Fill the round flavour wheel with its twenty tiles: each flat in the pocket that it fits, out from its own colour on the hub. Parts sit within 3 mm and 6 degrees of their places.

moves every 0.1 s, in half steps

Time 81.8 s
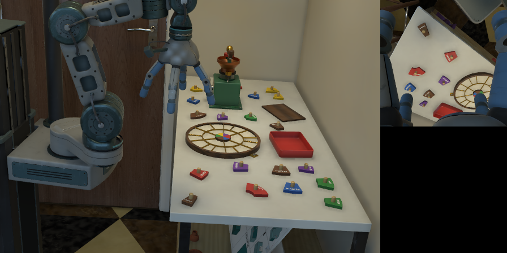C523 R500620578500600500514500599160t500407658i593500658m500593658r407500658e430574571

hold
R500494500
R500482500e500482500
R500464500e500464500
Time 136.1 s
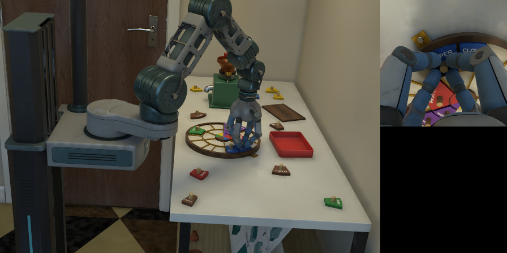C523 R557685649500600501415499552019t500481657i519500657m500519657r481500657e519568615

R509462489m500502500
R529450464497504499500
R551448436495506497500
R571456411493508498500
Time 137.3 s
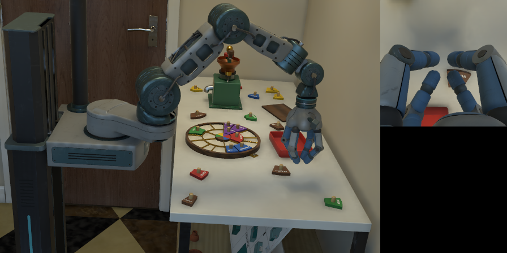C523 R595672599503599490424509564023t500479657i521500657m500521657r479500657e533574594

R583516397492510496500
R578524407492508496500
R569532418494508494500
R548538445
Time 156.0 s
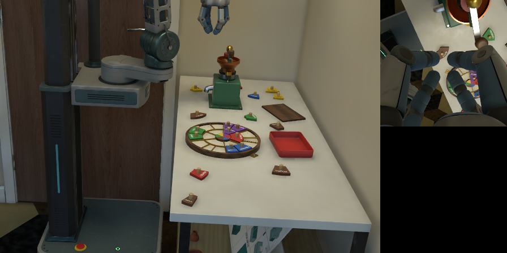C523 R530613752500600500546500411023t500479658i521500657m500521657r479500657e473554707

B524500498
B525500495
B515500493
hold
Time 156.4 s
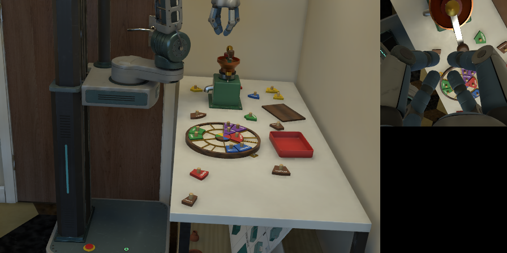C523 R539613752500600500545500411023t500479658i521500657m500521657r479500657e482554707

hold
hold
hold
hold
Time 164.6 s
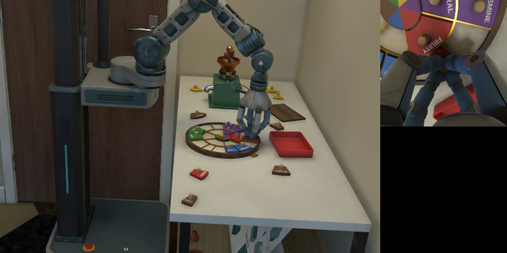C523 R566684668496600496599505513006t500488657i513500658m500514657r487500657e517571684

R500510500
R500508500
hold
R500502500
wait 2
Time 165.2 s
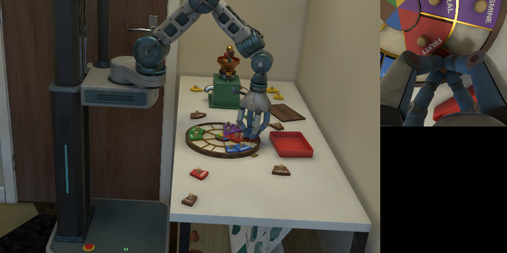C523 R566685668496600496599505513006t500488657i513500657m500513657r487500657e517571683

Rt500506497i490500495m501490495r509500495
R500500500t500499500i501500500m500499500r499500500
Rt500498500i502500500m500502500r498500500
Rt500496500i504500500m500504500r496500500
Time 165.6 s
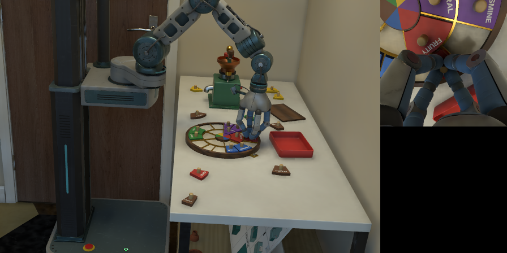C523 R566685668496600496599505513010t500486658i515500658m500515658r485500658e517571683

R500498500t500492499i507500499m500508499r493500499
R501494502i507500500m500509500
R503482510t500496500i504500500m500505500r496500500
R509472522502498499500m500501500
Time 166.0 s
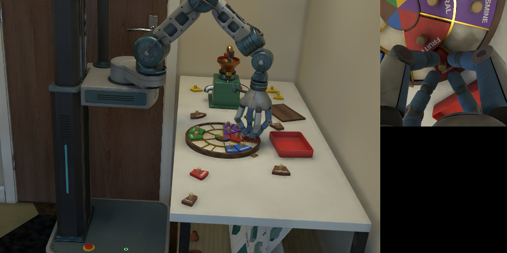C523 R567683669496600496599505513025t500479657i521500658m500523657r479500657e517571684

R524468555m500498500
R536472589
R546480613500496500500
R547486624
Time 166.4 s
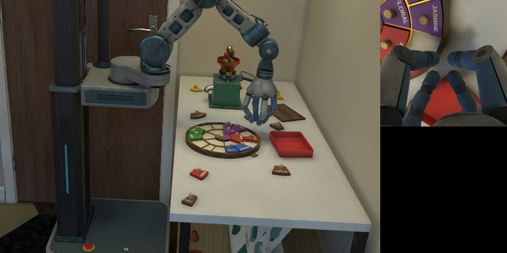C523 R573678685496600496599504515023t500479658i521500658m500521657r479500657e519569693

R546490628502496499500
R545492631501496497500
R541492632501496497500
R537492633501496497500e527516567
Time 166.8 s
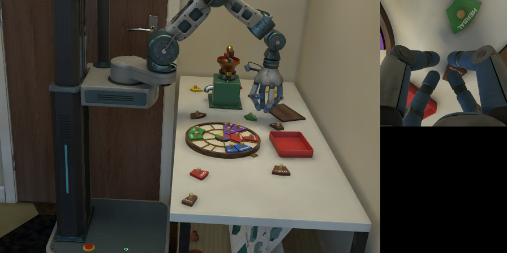C523 R584676715497600497598503518023t500479658i521500658m500521657r479500657e525570707

R533492632504496499500
R527492632504496499500
R519492634
R513490636501496497500
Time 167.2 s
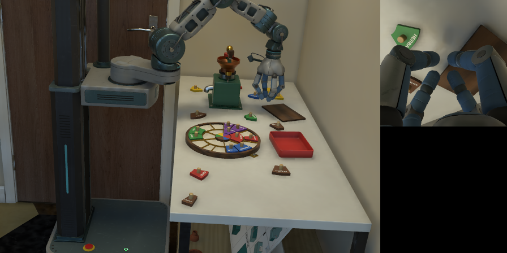C523 R589674743498600498598503520023t500479658i521500658m500521657r479500657e530573722

R505490637501496497500
R499492637501496497500
R490498635502496499500
R483504633504494499500
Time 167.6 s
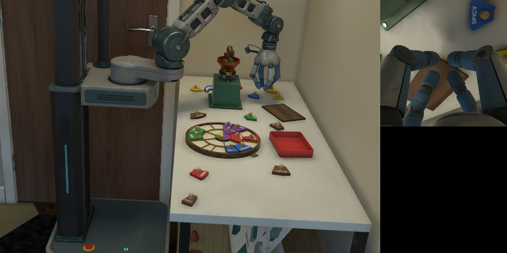C523 R589673768499600499597501522023t500479658i521500658m500521657r479500657e532576739

R477518620e499522565
R475532602501496497500e500528561
R481542567
R488540535
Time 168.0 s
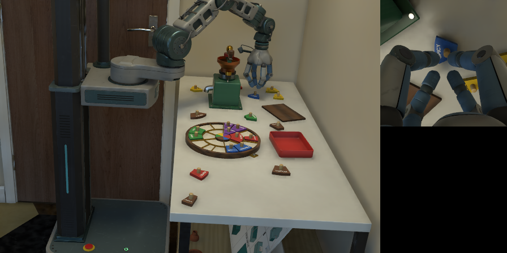C523 R584680790500600499597500525023t500479658i521500658m500521657r479500657e533581751

R496532514
R497522505
R500512500
hold
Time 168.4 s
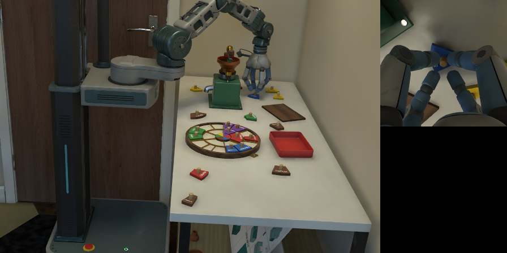C523 R584684791500600500597500525023t500479658i521500658m500521657r479500657e534583753

hold
hold
hold
R500512500t500505500i495500500m500496500r505500500
R500524500
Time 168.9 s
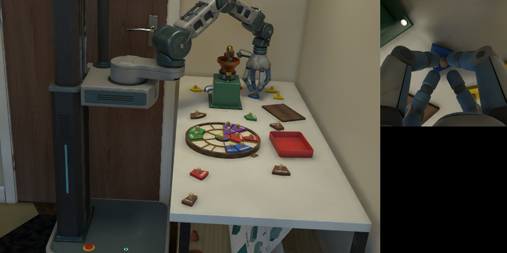C523 R584685791500600500597500525021t500480658i520500658m500520657r479500658e534583753

R501526502t500505500i495500500m500495500r505500500
R500518500t500505500i495500500m500495500r505500500
R500508500t500505500i495500500m500495500r505500500
Rt500505500i495500500m500495500r505500500
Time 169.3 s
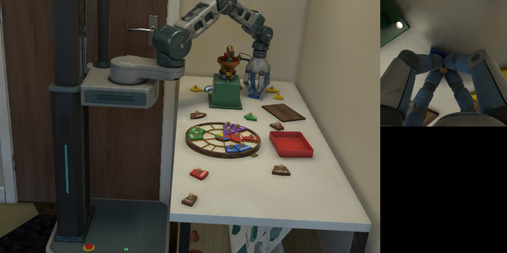C523 R584688791500600500597500525009t500486658i514500658m500515658r485500658e535585754

Rt500502498i497500498m500497498r503500498
R502502499t500506496i490500494m500490494r510500494
R508494493500498500500t500511493i484500490m500484490r516500490
R517482482500496500500t500512494i482500490m500482490r518500490
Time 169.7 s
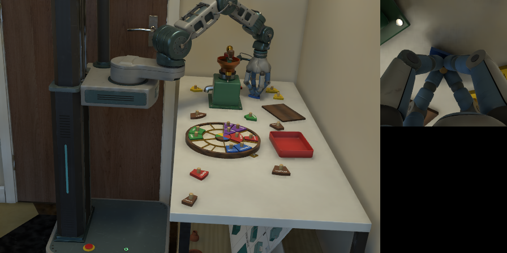C523 R585688791500600500597500526007t500487657i513500657m500513657r487500657e535585754

R532474456500492500500i483500490
R543472430500488500500t500511494
R543474403500484500500
R533478385500478500500
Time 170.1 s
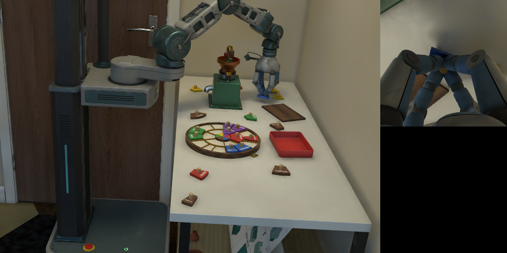C523 R593682775500600500594500535006t500488657i513500657m500513657r487500657e537583746

R515482374500476500500
R499484370500476500500
R485484371500476500500
R473486374500474500500e469472413
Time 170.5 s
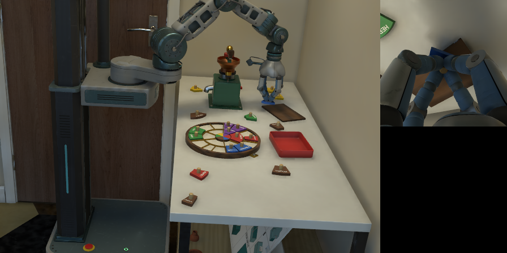C523 R592679748501600500586499551006t500488657i513500657m500513657r487500657e534577728

R463488375498474501500
R457488377498476501500
R452488381500476500500
R448490382500476500500
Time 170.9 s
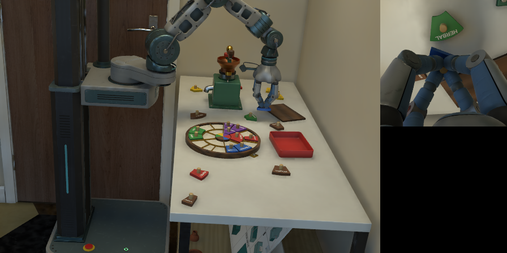C523 R582677723501600500575499566006t500488657i513500657m500513657r487500657e525571712

R444492381499476503500
R441492384499476503500
R439494385498476501500
R436494384500478500500
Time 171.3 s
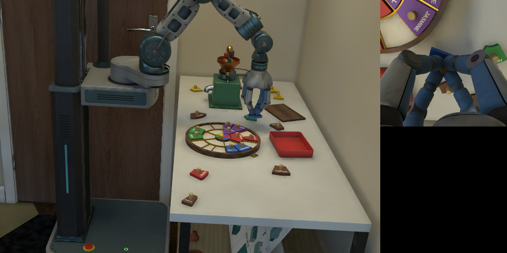C523 R570675698501600500562500578006t500488657i513500657m500513657r487500657e514566698

R435496386501478502500
R436500388499476503500
R436504388498476501500
R436506390500478500500
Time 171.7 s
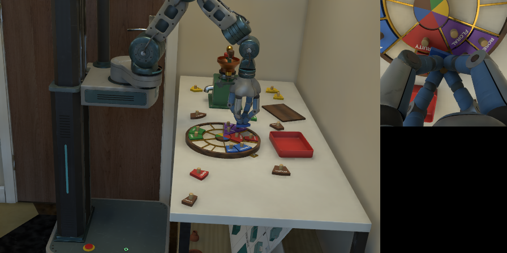C523 R558675678500600500550500587006t500488657i513500657m500513657r487500657e503563686

R443512398500480500500e460506447
R454520414498482501500
R471524440498486501500
R484524463500492500500
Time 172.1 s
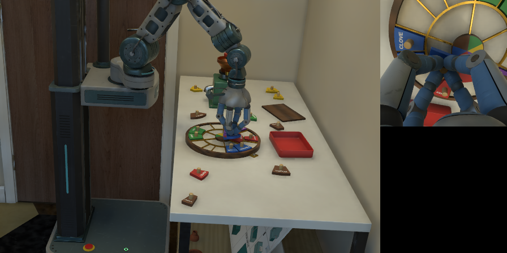C523 R548679659500600500538500593006t500488657i513500657m500513657r487500657e498564676

R493520483
R496516493
R500508500498500501500
hold
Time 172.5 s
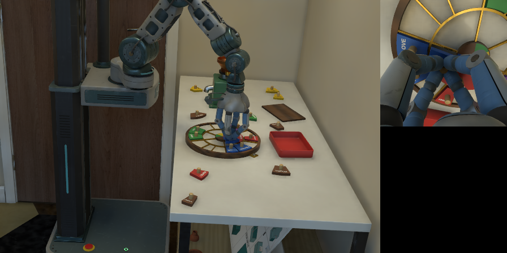C523 R547682658500600500537500593006t500488657i513500657m500513657r487500657e499566675

hold
R500500500
hold
R500502500500498500500
R500506500
R500512500500496500500
